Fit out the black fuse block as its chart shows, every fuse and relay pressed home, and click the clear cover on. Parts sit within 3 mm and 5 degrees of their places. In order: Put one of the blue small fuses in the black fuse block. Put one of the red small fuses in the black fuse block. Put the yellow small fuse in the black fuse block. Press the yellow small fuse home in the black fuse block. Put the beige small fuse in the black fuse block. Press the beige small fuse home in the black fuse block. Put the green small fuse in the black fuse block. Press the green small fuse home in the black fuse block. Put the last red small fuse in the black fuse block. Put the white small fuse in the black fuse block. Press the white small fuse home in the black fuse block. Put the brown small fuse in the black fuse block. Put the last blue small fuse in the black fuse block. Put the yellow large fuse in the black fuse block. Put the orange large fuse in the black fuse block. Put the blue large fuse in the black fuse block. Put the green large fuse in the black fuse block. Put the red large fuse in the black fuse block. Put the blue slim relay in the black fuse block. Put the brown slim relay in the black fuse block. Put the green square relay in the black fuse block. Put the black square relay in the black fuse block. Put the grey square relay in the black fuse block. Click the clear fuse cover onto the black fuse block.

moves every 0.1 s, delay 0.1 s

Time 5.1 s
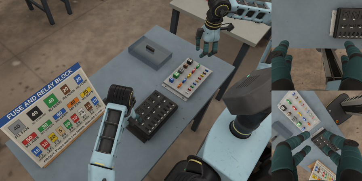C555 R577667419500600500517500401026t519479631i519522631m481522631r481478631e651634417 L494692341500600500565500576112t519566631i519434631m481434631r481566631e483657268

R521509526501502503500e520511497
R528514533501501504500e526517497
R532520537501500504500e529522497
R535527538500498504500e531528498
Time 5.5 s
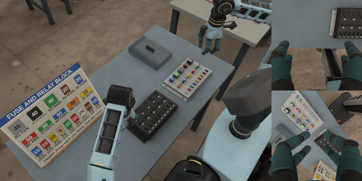C555 R584671428496600501515501401027t519479631i519522631m481522631r481478631e660640416 L494692340500600500565500576112t519566631i519434631m481434631r481566631e483657267

R535535537499496504500e530534500
R532543533498492504500e528539502
R525551527498488504500e523544505
R516555519498484504500e516545508
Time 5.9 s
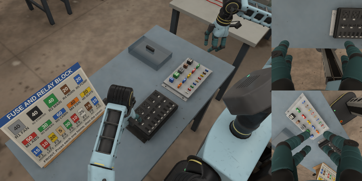C555 R594683441490599498520500402027t519479631i519522631m481522631r481478631e669653417 L494692341500600500565500576112t519566631i519434631m481434631r481566631e483657267

R506558512498480503500e509544511
R497557504498477502500e502542514
R489554498499474501500e495539517
R483548493501473501500e490535518
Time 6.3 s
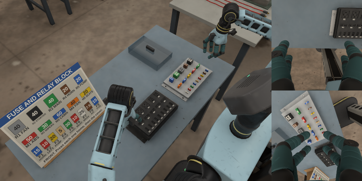C555 R596702445487599492542498409027t519479631i519522631m481522631r481478631e671667421 L494692341500600500565500576112t519566631i519434631m481434631r481566631e483657267

R481540490502474500500e487529518
R481533489502476500500e488523516
R483525490502480500500e488516513
R487519491502484500500e489511511
